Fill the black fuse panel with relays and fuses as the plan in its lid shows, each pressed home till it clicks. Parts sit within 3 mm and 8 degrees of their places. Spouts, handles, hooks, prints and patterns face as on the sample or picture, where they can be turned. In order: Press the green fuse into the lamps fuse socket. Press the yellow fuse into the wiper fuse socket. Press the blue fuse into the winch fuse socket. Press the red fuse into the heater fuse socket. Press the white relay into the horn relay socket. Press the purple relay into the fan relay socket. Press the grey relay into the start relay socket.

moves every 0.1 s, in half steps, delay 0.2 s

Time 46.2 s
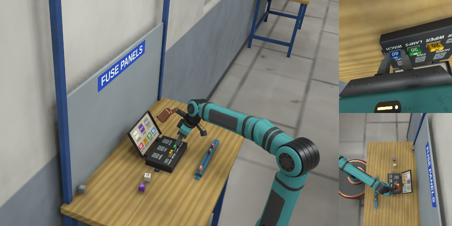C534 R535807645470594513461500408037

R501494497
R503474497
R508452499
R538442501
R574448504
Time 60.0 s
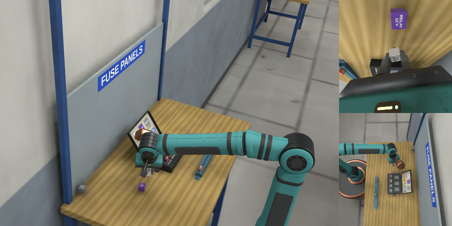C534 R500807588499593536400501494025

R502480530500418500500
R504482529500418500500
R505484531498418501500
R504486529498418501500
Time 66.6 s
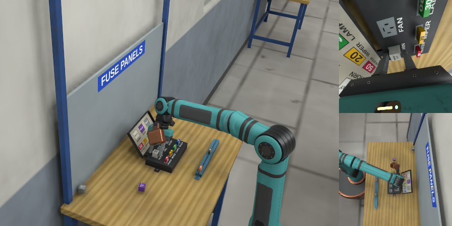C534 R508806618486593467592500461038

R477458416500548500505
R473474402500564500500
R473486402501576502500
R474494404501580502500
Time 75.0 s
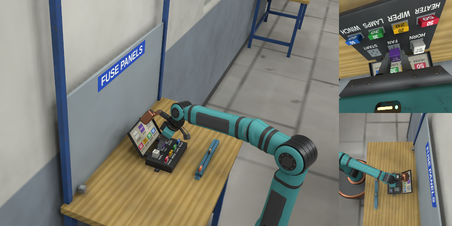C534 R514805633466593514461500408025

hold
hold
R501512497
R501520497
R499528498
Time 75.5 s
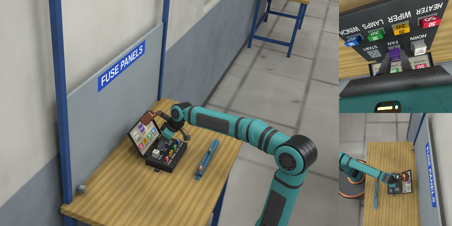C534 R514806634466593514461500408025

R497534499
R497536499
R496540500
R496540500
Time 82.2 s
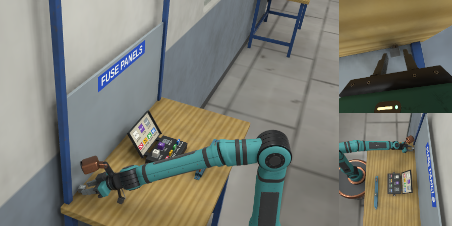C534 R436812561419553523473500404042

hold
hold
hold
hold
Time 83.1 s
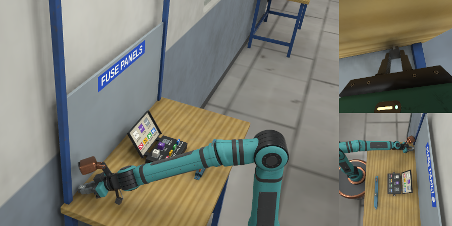C534 R433813562418553523473500404026

hold
R502486499
R504476500
R515470500501496502500
R530476499501492502500
R541480499500488500500
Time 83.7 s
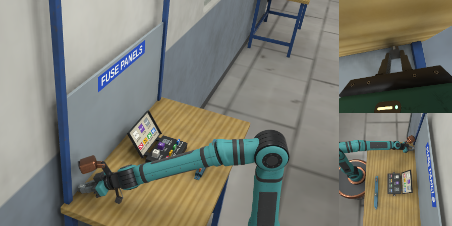C534 R433811562419553523473500404025

R544484500500488500500
R538488501500488500500
R529492500500490500500
hold
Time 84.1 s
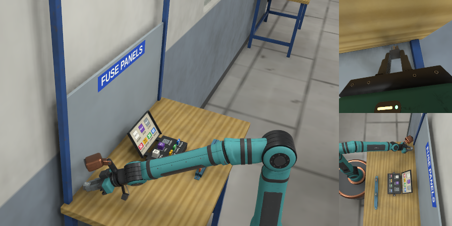C534 R439809562417553518479500402025

hold
R502496499
hold
hold
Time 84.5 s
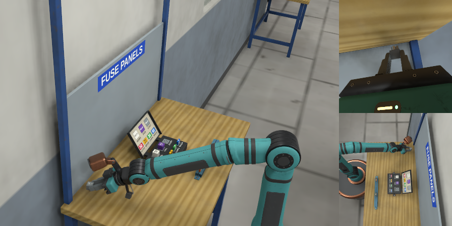C534 R442808562417553515482500402025

hold
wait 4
R502516499
R502532499
R502534499
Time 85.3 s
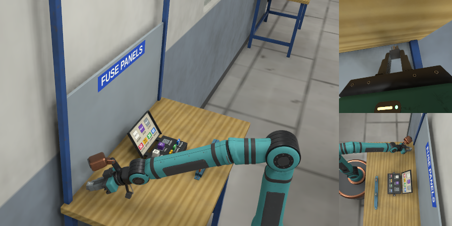C534 R442808562417553515482500402025

R503524501
hold
hold
hold
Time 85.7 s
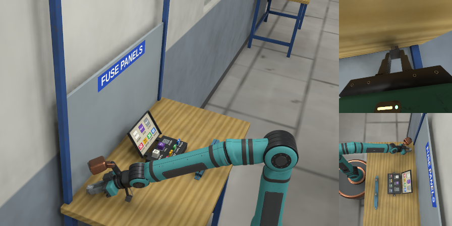C534 R442813562416553515483500402025

hold
R502498499500500500513
hold
hold
hold
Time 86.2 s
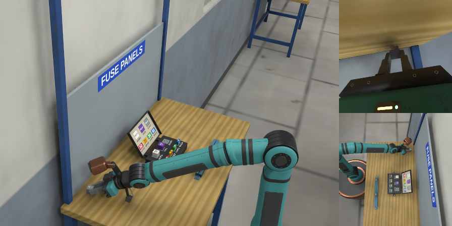C534 R442813562416553515483500402030

R502482499
R502456499
R499442498499502498506
R493446499498510496500
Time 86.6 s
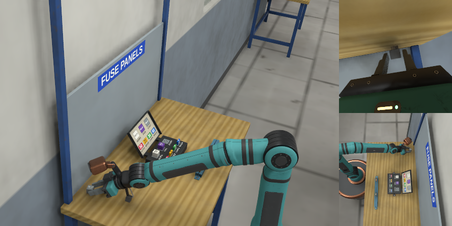C534 R442812562416553515483500402038

R487462501498516495500
R484472503499520494500
R485474505499522494500
R480476505499526492500
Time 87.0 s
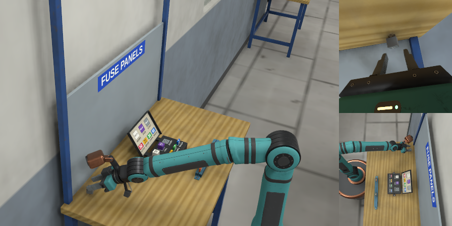C534 R440805562419555519477500403044

R464484508495538489500
R451494509494548487500
R449504514495546489500
R460510514496536491500
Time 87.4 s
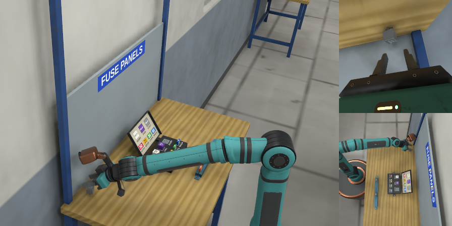C534 R436802563426560530462499408044

hold
R498500501498500496500
hold
hold
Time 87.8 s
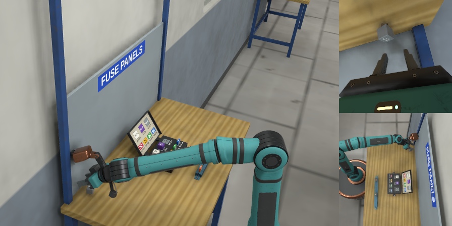C534 R433802563431562537452499412044

hold
hold
R528502494499490498500
R552508489499480498500
R577510485500468496500
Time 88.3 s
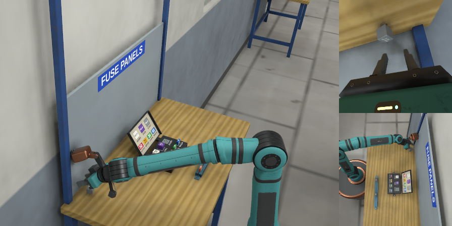C534 R432802563431562537452499412044

R582512482500462496500
R576512483500462496500
R566510485499470498500
R546504490499480498500
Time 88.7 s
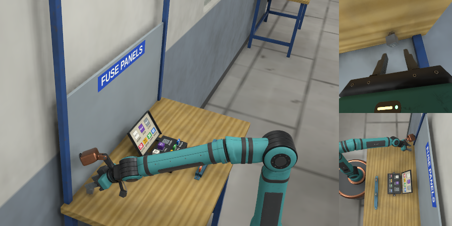C534 R442804561428563527465500406044

hold
hold
hold
hold
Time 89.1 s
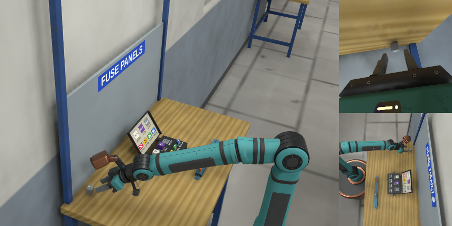C534 R451805559425564517478500402044

R502498499
hold
hold
R502500499
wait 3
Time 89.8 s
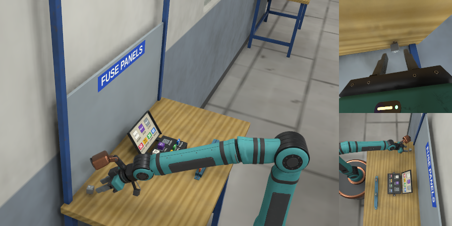C534 R451806559425565517479500402044

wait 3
R492506501
R483514506
R471524509
R467528509
R468526506
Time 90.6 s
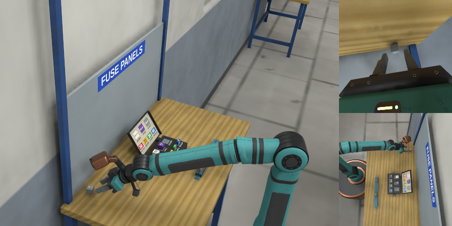C534 R450807559425565517479500402044

R472522506
R480516505501498502500
R486510504
hold
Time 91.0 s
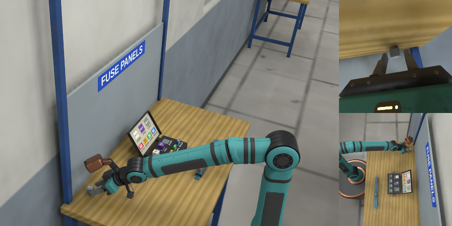C534 R444812561426565517478500402044

R496500500
hold
R500498500500500500460
R502498499500500500460
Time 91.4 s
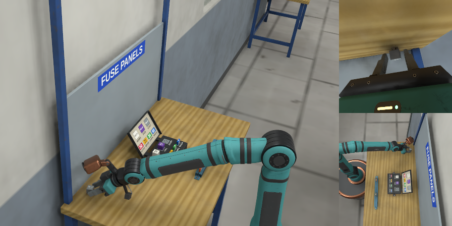C534 R442814561425564516479500402044

R502498499500500500465
hold
hold
hold
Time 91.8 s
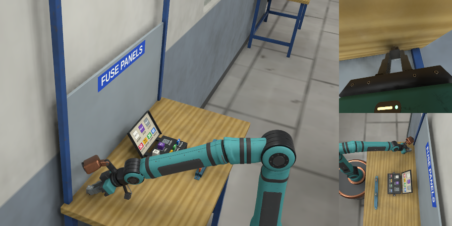C534 R442814561425564516479500402025

R502486499
R507474501
R529466502
R560466506
R594472512
R614480519
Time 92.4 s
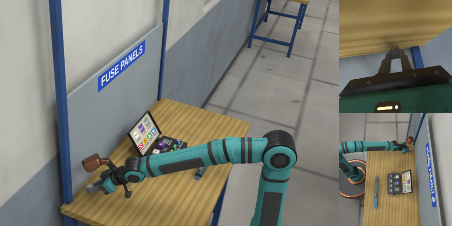C534 R443811561425564516479500402025

R620494522
R614506523
R588518519
R561524514
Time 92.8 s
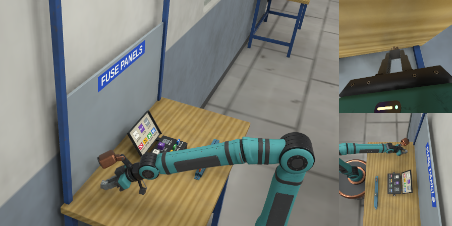C534 R459807564425564516479500402025

R532520507
hold
hold
hold
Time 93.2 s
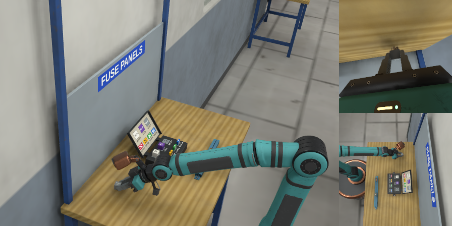C534 R471811566425564516479500402025

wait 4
R502504499
R502510499
R502512499
R502508499
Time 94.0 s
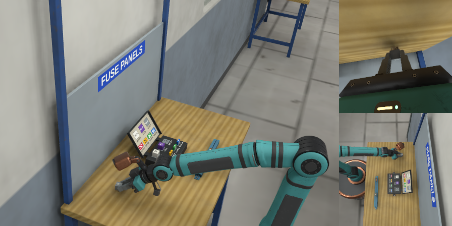C534 R471812567425564516479500402025

hold
hold
hold
R503498501500500500513
hold
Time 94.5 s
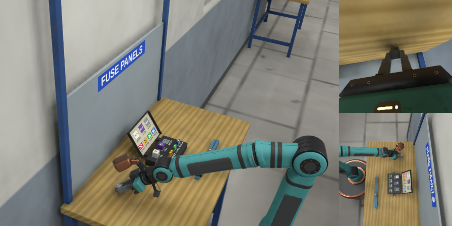C534 R471814567425564516479500402025

hold
R502498499
R502494499
R502470499
R502446499498500496505
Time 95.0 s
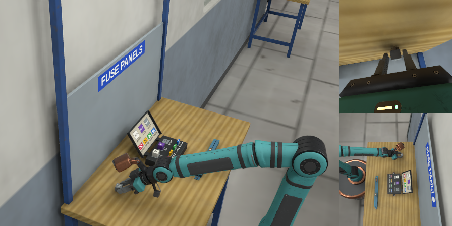C534 R471814567425564516479500402038

R502440499496500482500
R500454500492500464505
R496474502488500449500
R493486503487500442500
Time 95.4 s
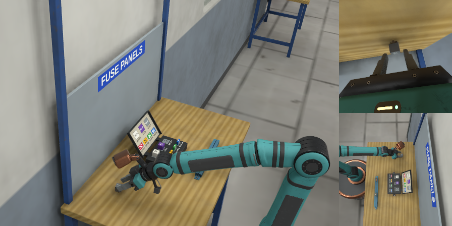C534 R471808567427566516479500402043

R492496501488500444500
R492502501489500452500
R496504500493500466500
hold
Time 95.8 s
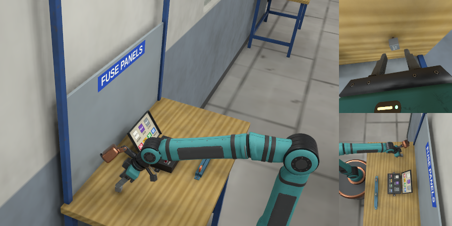C534 R470805567449586510479500402048

hold
hold
hold
hold
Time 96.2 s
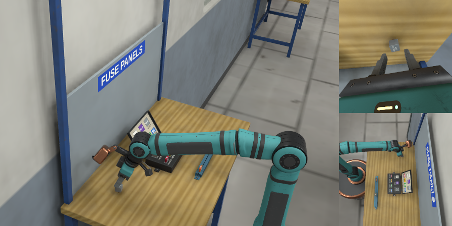C534 R469805567463592508479500402048

R502512499
R502524499
R502538499
R502542499
R502536499
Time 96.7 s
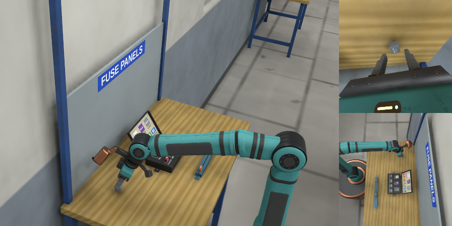C534 R469808567463592508479500402048

R502526499
R502514499
hold
hold
